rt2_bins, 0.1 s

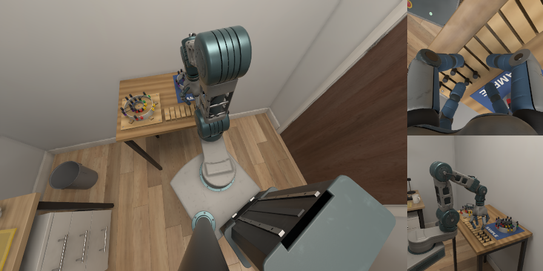R 429 -145 71, -1 -2 -100, 92 -39 0, 58, tips 0 -38 158, 38 0 158, 0 39 157, -38 0 158. Base. Camera -9 125 651, 37 -27 -89, -59 -81 0

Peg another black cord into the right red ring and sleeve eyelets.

0 127 124 120 128 128 128 162 128 128 128 128 128 128 128 128 128 128 128 128 128 128 128
